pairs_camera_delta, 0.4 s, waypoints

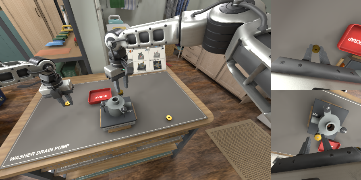R -63 -12 484, 0 74 67, -72 46 -51, 36. L -342 66 523, 0 74 67, 95 -22 24, 23. Base. Camera 466, 0 -74 -67

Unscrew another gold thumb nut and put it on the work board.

R: position x=-10 y=-3 z=+2 rotation rx=-0.2 ry=+5.1 rz=+4.5 | L: position x=-5 y=+30 z=+29 rotation rx=+0.0 ry=+3.3 rz=+3.0 grip=-23 | base forward=+0 left=+0 turn_left=+0.0
